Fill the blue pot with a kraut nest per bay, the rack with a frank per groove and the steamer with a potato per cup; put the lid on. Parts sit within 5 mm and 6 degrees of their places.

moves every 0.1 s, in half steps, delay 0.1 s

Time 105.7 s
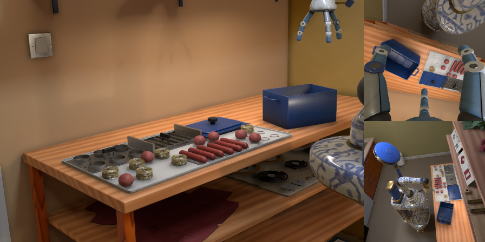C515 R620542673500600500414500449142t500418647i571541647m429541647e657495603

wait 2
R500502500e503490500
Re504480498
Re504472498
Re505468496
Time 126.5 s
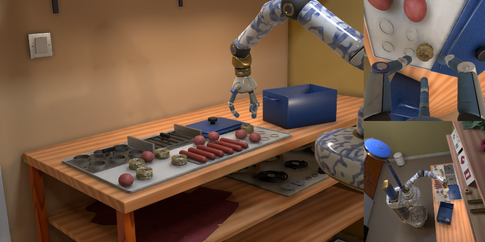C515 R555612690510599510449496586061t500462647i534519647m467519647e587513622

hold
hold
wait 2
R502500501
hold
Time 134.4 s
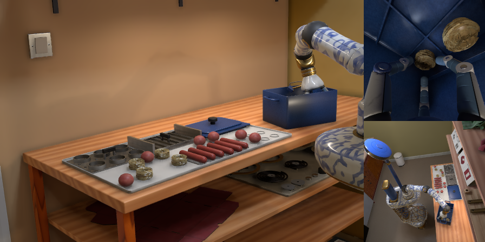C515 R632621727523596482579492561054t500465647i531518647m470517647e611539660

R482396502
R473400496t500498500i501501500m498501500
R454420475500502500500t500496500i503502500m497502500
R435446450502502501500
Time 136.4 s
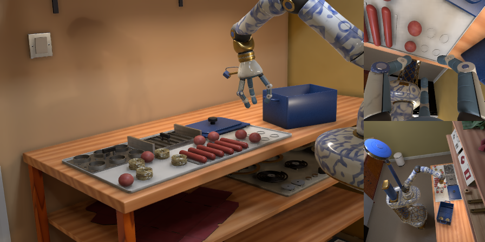C515 R558597665519598490582490556061t500461647i534520647m467519647e583508604

R421518428502502501500
R420518427503502502500
R422518426502502504500
R424518427502502504500
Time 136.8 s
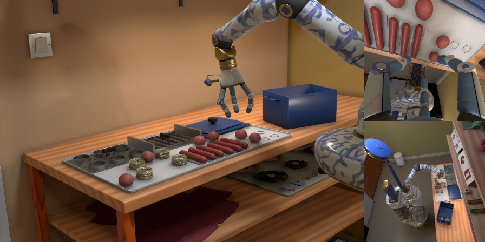C515 R540601648518598492583490554061t500461647i534520647m467519647e578511595

R420518427
R420518427502502501500
R421518428503502502500
R422518426502502504500
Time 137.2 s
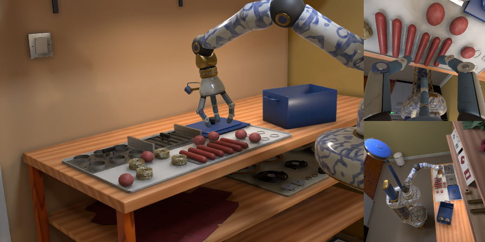C515 R523605632517598493584489553061t500461647i534520647m467519647e572517588

R421518425502502504500
R421518428502502504500
R423518429502502504500
R429518433
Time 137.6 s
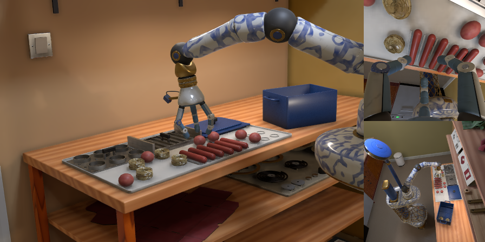C515 R505609616515599495585490551061t500461647i534520647m467519647e566527584

R446514448500500503500
R464508468
R481502485
hold
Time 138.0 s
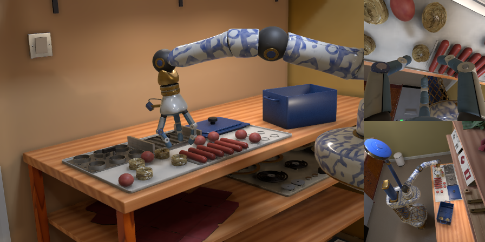C515 R493612604514599496586490551061t500461647i534520647m467519647e561539584

hold
hold
R502514501
R503530500
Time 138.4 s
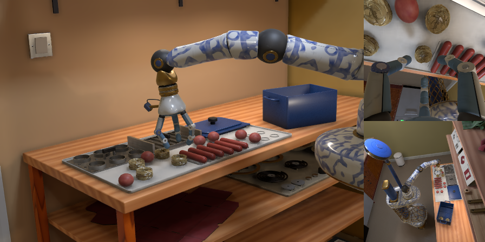C515 R492612604514599496586490551061t500461647i534520647m467519647e561540584

R502544497
R501552498t500504500i497498500m503498500
R503544500t500506500i495497500m505497500
R502528501t500506500e497516490
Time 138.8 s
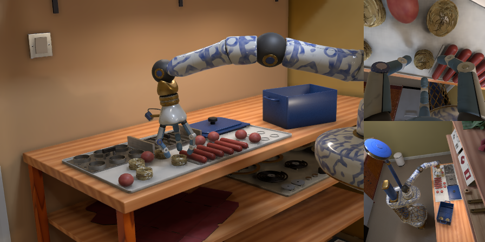C515 R492621603514599496586490551060t500462647i533519647m467519647e560543583

R500512500t500506500i495497500m505497500e499510492
Rt500506500i495497500m505497500
Rt500506500i498499500m505497500
Rt500503499i496498499m504498499
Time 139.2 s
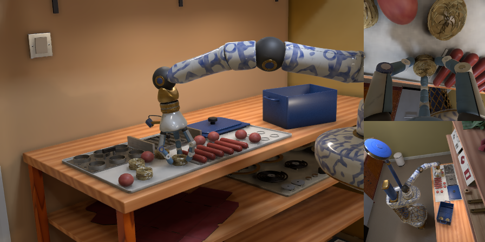C515 R493625603513599496586490551048t500469647i528516647m472516647e560545582

Rt500503498i496497498m504498498
hold
hold
Ri496498499m503498499
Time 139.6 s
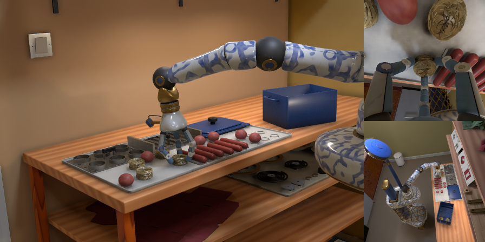C515 R493625603513599496586490551047t500469647i528516647m473516647e560545582

R500496500
R503478502500502500500
R509460509500504500500
R530450531500510500500
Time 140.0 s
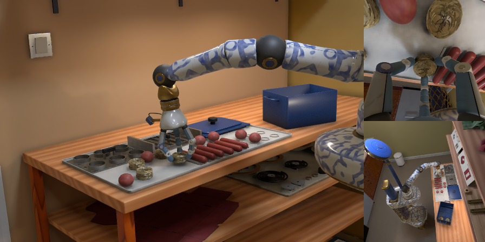C515 R493622604513599496586491550047t500469647i528516647m473516647e560544582

R550450554499518502500
R566458570499524502500
R574468576500526500500
R575472577498526499500
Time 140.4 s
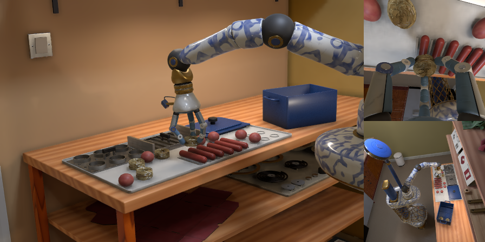C515 R505612616511599493593492537047t500469647i528516647m473516647e565530582

R577472578498526499500
R576474580498526499500
R577474578498526499500
R574474579498526499500e521472529
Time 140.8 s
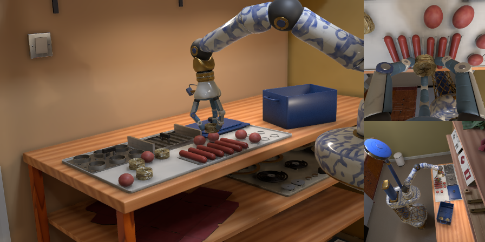C515 R521607633509599489598493518047t500469647i528516647m473516647e572518588

R575474577498526499500e517480531
R574474579497528498500
R574474579497526498500
R575476577497526498500
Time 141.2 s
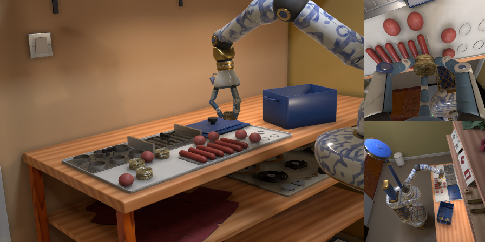C515 R538601650507599485600493497047t500469647i528516647m473516647e576512595

R574474576498526499500
R575474577497526498500
R575474577497526498500
R574476579497526498500
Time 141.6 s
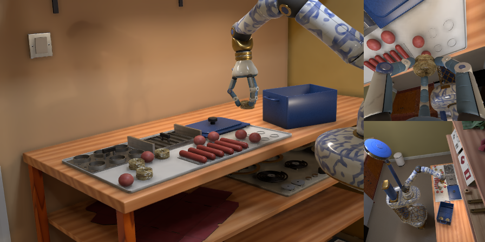C515 R555596667505598482597491478047t500469647i528516647m473516647e581510606

R574478576497526498500e514512556
R575480577495526497500e514518561
R577484578496526495500
R576488580496526495500
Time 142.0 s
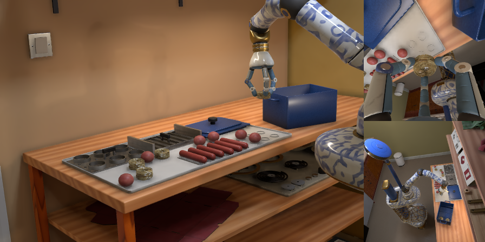C515 R571591684502597478590488459047t500469647i528516647m473516647e585512619

R576490580495526497500
R576494580495526497500
R575498577497526498500
R574498576498526496500
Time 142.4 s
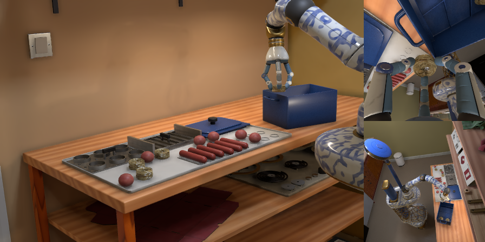C515 R588589702500596474580484442047t500469647i528516647m473516647e592519636

R568498570496524495500
R553500554497518498500
R534500536498512499500
R516500516
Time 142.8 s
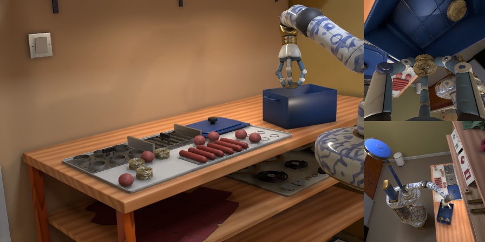C515 R601588716498596471569480430047t500469647i528516647m473516647e604528651

R505500503
Rm502497499
hold
R500502500
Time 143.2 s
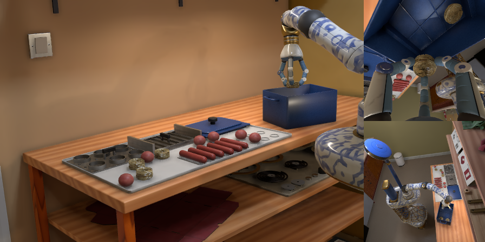C515 R603588717498596471568480430047t500469647i528516647m473515647e607530654

R497516498
R495534497
R495558494
R494580491e471526497
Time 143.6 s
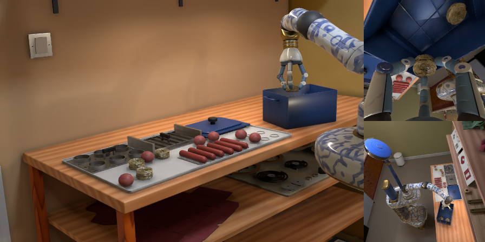C515 R602594716498596471568480430047t500469647i528516647m472515647e605531653

R494592491
R497592490
R497582490
R497568490m504498499
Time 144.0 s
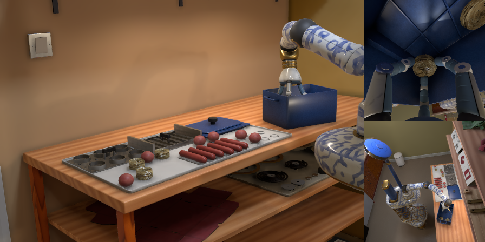C515 R601614714498596471568480430047t500469647i528516647m472515647e600537653

R497548493
R500528497t500502499i497498499m503499499
R501514498t500501500i499499500m501499500
Rt500499500i501500500m499500500
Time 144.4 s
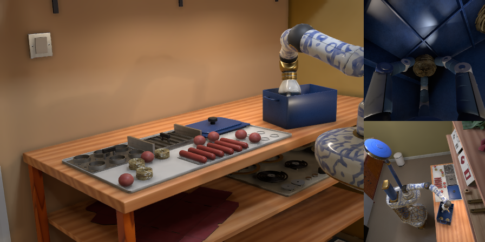C515 R600624713498596471568480430047t500469646i528516647m473516647e598541653

Rt500499500i501501500m498500500
Rt500498500i502501500m498501500
Rt500498500i502502500m498501500
Rt500497500i502501500
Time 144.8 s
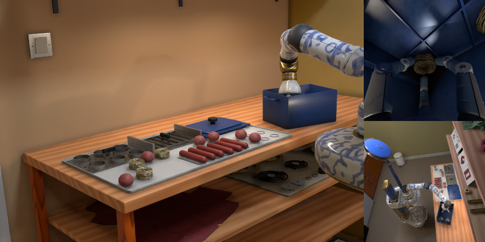C515 R600624713498596471568480430051t500467647i529517647m471516647e598541653

Rm499501500
hold
hold
R500478500m500501500
R499454502
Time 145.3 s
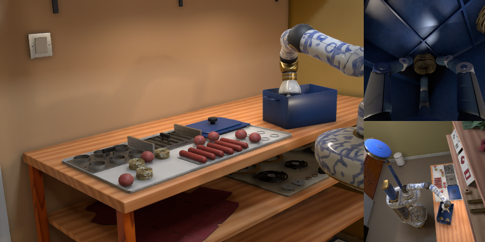C515 R600624713498596471568480430055t500464647i531518647m470517647e598541653

R501428506
R504406512
R502394514500498500500
R497398508499494502500t500498500i502501500m498501500
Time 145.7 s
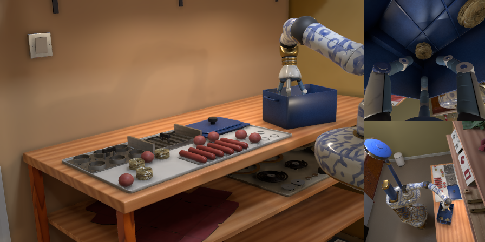C515 R600609714498596471568480430055t500464647i531518647m470518647e600535652

R476422488500484503500t500497500i503501500m497502500
R454448468504472505500e472462461
R440474453504464508500e456464447
R440494450504464508500
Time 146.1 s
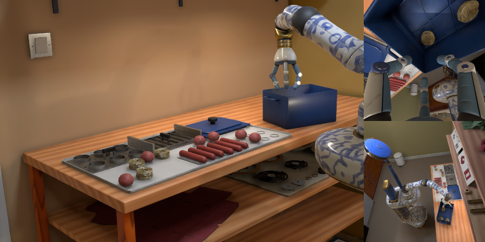C515 R596591712499596473577483438060t500462647i533519647m467519647e600527648

R441502451504464505500
R440502450504464505500
R438502449503464507500
R440502450504464505500
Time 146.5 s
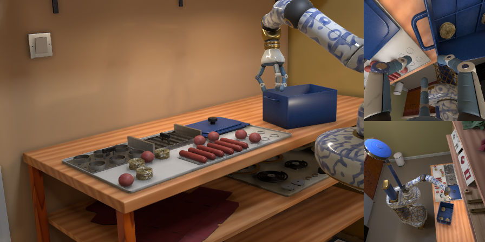C515 R580591700502597477593490465061t500462647i534519647m467520647e591520636

R438504449504462505500
R436506448504462505500
R440510450504464505500
R440512450504464505500
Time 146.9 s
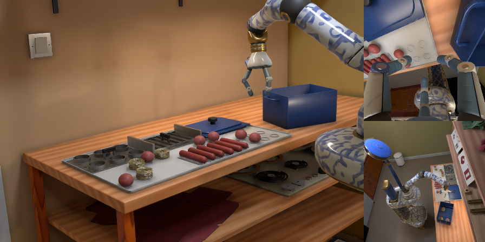C515 R567593689504598481600495492061t500462647i534519647m467520647e586515625

R440514450504462505500
R438514449502462504500e479500461
R440516450503464502500
R440518450503464502500
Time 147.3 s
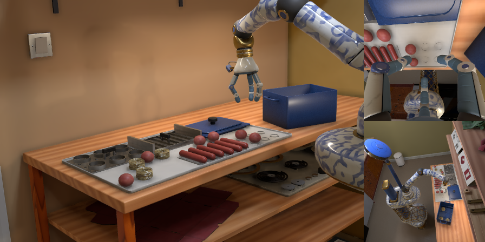C515 R553596678506599485598498521061t500462647i534519647m467520647e582514616

R440516450502464504500
R438516449502462504500
R438516449502462501500
R438516449502462501500
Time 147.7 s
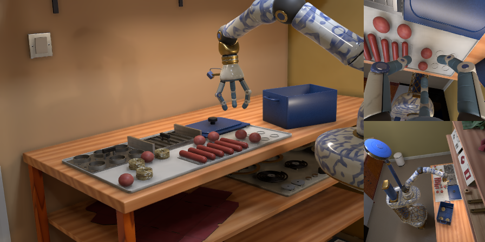C515 R541599668507599489589499545061t500462647i534519647m467520647e578515609

R440518450502464501500
R440518450502464501500
R438516449502462501500
R438518449502462501500
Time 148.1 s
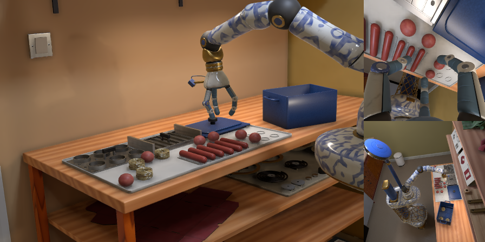C515 R528603657510599492573498568061t500462647i534519647m467520647e574518604

R440518450500464500500
R440518450501464498500
R440516450501464498500
R439516448500462500500
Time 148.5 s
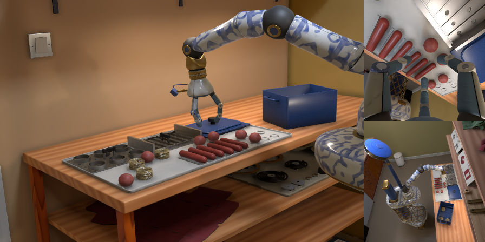C515 R512607645512599497547497588061t500462647i534519647m467520647e569525601

R441516451500464500500
R446516455498466499500
R456514465500474497500
R472508478500484500500
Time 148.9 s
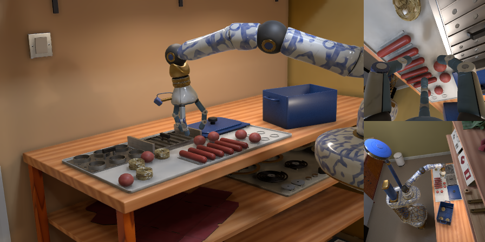C515 R500611634514599501522496597061t500462647i534519647m467520647e564535599

R488502489499492502500
R498500496
R500500500500500500500
hold
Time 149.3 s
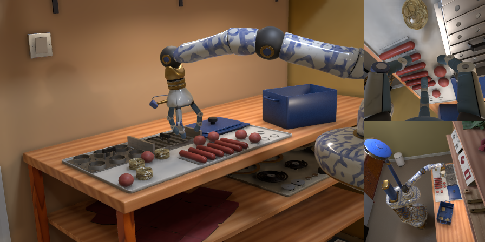C515 R497612632514599501517496598061t500462647i534519647m467520647e563539599

hold
hold
B500505500
B500512500
B500520500
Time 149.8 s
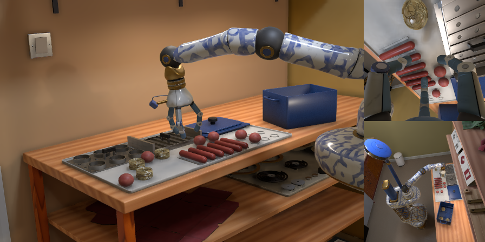C515 R497611632514599501517496598061t500462647i534519647m467520647e562539599

B500528500
B500535499
B500540499
B500543499
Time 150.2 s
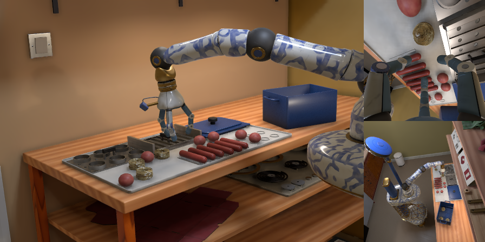C515 R489612624514599501517496598061t500462647i534519647m467520647e554539591

B500545499
B501545500
B501544500
B500541499
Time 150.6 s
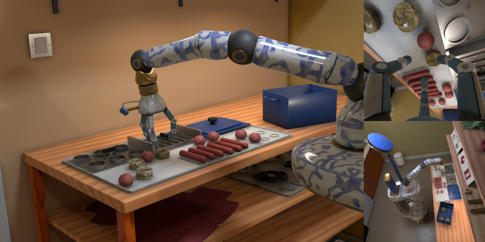C515 R474612611514599501518496598061t500462647i534519647m467520647e539539578

B500535499
B500530500
B500524500
B500515500
